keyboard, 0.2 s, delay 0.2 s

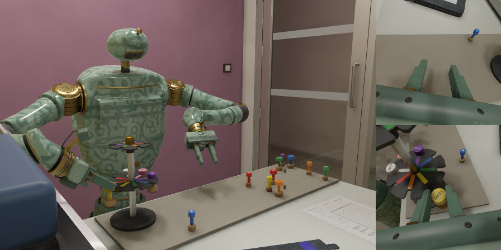R -211 295 781, 65 59 48, 59 0 -81, 26. L 67 320 1063, 24 60 -76, -95 0 -30, 41. Base. Camera 458, 0 18 98, 100 1 0

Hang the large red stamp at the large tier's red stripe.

R> x3 L> d42 f7 w25 q2
